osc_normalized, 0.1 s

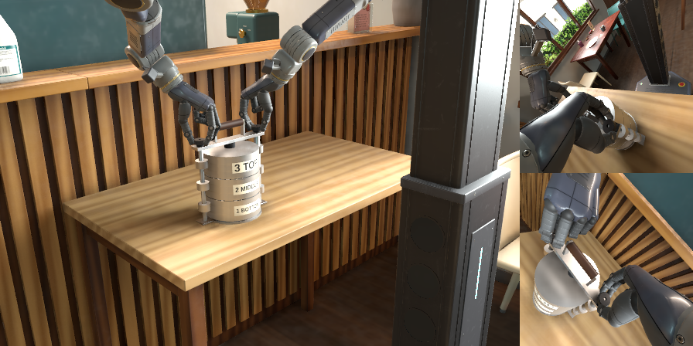R 480 -90 216, 0 0 -100, 96 29 0, 19, tips 14 30 124, 23 63 125, 6 63 125, -9 40 59, -21 40 54. L 490 83 216, -1 0 -100, 69 73 0, 18, tips 15 -29 124, 24 -63 125, 6 -62 125, -10 -40 59, -21 -40 54. Base. Camera -528 814 579, 70 -63 -34, -68 -74 -2

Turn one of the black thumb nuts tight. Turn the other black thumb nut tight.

[0.002, -0.004, 0.000, 0.001, 0.001, -0.114, 0.92, 0.000, 0.000, 0.000, 0.000, 0.000, 0.000, 0.000, 0.000, 0.000, 0.000, 0.000, 0.000, 0.000, 0.000, 0.000, 0.000, 0.000, 0.000, 0.000, 0.000, -0.116, 0.94, 0.000, 0.000, 0.000, 0.000, 0.000, 0.000, 0.000, 0.000, 0.000, 0.000, 0.000, 0.000, -0.001, -0.001, -0.009, 0.000, 0.000, 0.000]
